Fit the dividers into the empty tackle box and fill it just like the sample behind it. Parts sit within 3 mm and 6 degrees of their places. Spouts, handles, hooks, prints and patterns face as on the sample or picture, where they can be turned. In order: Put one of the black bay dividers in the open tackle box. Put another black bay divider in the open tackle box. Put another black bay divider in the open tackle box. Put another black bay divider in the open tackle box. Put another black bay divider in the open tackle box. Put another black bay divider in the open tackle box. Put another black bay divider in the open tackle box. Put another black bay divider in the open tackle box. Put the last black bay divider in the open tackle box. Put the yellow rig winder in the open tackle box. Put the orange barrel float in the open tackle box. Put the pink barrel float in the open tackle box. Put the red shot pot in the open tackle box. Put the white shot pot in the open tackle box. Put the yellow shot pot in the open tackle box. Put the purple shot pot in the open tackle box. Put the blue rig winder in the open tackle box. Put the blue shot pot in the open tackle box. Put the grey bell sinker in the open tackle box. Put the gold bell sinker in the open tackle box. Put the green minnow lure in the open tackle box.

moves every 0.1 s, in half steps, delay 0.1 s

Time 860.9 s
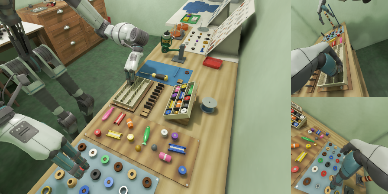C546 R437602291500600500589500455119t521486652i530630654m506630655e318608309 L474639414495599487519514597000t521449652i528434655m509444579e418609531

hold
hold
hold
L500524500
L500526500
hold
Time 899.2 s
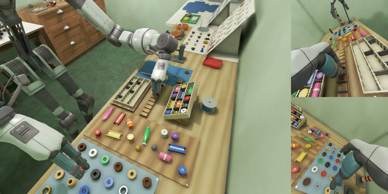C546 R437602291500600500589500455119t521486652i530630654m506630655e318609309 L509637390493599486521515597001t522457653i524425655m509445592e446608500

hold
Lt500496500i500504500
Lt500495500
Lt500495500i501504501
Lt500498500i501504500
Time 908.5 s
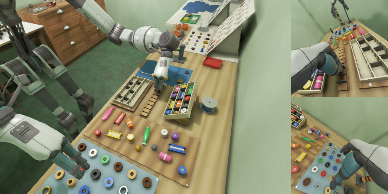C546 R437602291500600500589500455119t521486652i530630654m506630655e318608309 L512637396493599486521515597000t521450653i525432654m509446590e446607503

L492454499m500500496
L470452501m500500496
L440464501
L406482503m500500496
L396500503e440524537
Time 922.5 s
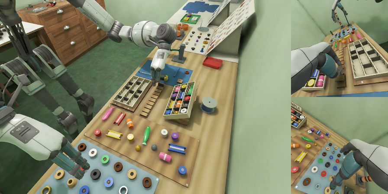C546 R437602291500600500589500455119t521486652i530630654m506630655e318608309 L510629403492599485521516596002t521458653i524425655m509446592e444605510

L536522520
L513528507
L501530502502500499500
L500526500
L498516501
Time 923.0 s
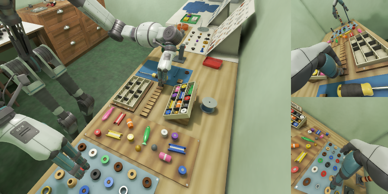C546 R437602291500600500589500455119t521486652i530630654m506630655e318608309 L517636407493599486521516597002t521458653i524425655m509446592e447604510

hold
L500500500
hold
Lt500498500i500502500
Lt500496500i500505500
Lt500496500
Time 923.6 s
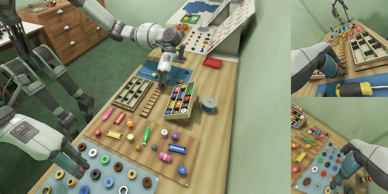C546 R437602291500600500589500455119t521486652i530630654m506630655e318608309 L517637407493599486521515597001t521457653i524426655m509446592e446604510

Lt500496500i500505500
Lt500496500i500505500
Lt500496500i501505500
L500494500t500498500
L500474500t501496499i501506498
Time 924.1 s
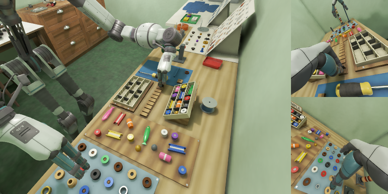C546 R437602291500600500589500455119t521486652i530630654m506630655e318608309 L517637407493599486521515597000t521452653i525432656m509446592e447604510

L495456497t502489496i502512495m500500497
L482452486t502482493i503517492m500501496
L461462470i503516493
L432478449i503517494m500500496
L410492431m500500496e468530479
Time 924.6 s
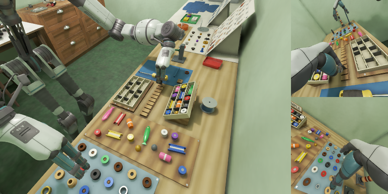C546 R437602291500600500589500455119t521486652i530630654m506630655e318608309 L513628404493599486521515597000t521451653i525434655m509447589e447603510

L401500425m500500496e462536474
L399500424i502517493m500500496e462534471
L402500427
L408504432497500500500m500500496
L431514448
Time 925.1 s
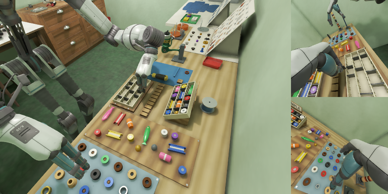C546 R437602291500600500589500455119t521486652i530630654m506630655e318608309 L486627384493599486521515597000t521451653i525434655m509446583e438612502

L457520468
L480514485t503483494m500498498
hold
L501500502500500500500
L501500502
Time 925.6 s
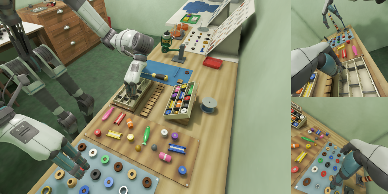C546 R437602291500600500589500455119t521486652i530630654m506630655e318608309 L478630378494599485521516597000t521451653i525434655m509445579e435614500

hold
L503504498
L503510498502498499500
L502512499
L500510500
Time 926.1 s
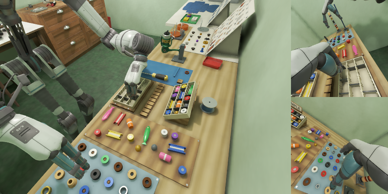C546 R437602291500600500589500455119t521486652i530630654m506630655e318608309 L479631378494599485520516597000t521451653i525434655m509445579e435614500

L500506500
hold
hold
L500514500t504480493i504519492
L500526500t504475490i504524489
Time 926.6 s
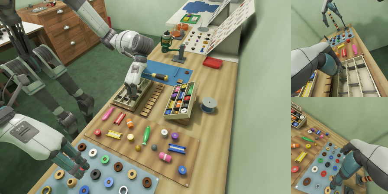C546 R437602291500600500589500455119t521486652i530630654m506630655e318608309 L479632378494599486520515597000t521451653i525434655m509445579e434615500

L500532500i504525489
L498532501i501526488
L498532501
L500532500
L502532499e485510497
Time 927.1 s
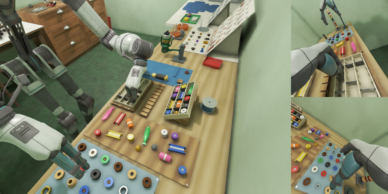C546 R437602291500600500589500455119t521486652i530630654m506630655e318608309 L478637378494599485520515597000t521450652i526434655m509445579e432615501

L500538500
L500540500
hold
hold
L502524499
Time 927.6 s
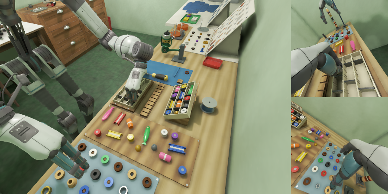C546 R437602291500600500589500455119t521486652i530630654m506630655e318608309 L478640378495599485520516597000t519449652i526434655m509445579e431616501

L502522499
L502506499
L502492499
L502490499
hold
hold
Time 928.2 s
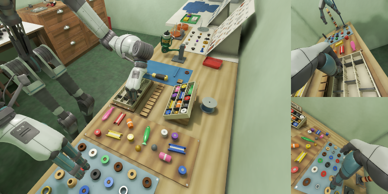C546 R437602291500600500589500455119t521486652i530630654m506630655e318609309 L478639378494599486520515597000t519450652i526434655m509445579e432616501

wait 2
Lt503484494i502517493
Lt501496499i501504499
Lt500501500i500499500
hold
Lt501500500i500499500
Lt500500499
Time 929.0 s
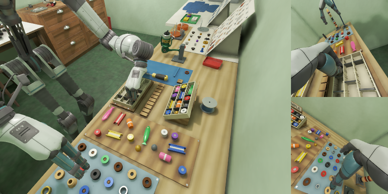C546 R437602291500600500589500455119t521486652i530630654m506630655e318608309 L479638377494599486520515597000t518452653i525432655m509445579e432616500

Lt500503499i500497499
Lt502507500i499493499m500501505
Lt502507501i498492499m500502509
Lt502504501i498495500m500501511
L500494500i499499501m500500504
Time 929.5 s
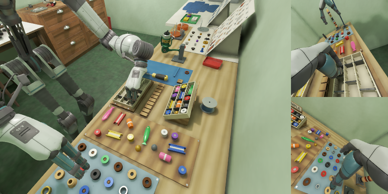C546 R437602291500600500589500455119t521486652i530630654m506630655e318608309 L479638377494599486520515597001t520457652i525426654m509446583e432616500

L500476500m500500503
L500456497i500501500m500500503
L496442485m500500503
L492444473m499500503
L492460463m499499502
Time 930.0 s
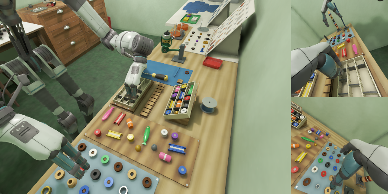C546 R437602291500600500589500455119t521486652i530630654m506630655e318608309 L478630376494599486520515597002t521459653i524425655m509446591e435615499

L491478466
L496490478
hold
hold
hold
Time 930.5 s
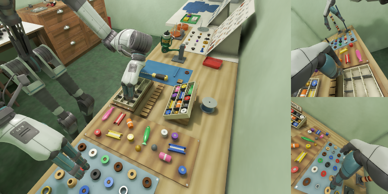C546 R437602291500600500589500455119t521486652i530630654m506630655e318608309 L477624370494599486520515597003t521459653i524425655m508445593e438614493

Lt500503501i499496501
Lt500516503i498480503
Lt500534503i498465502
Lt501542500i498453497
Lt501539496i500465495
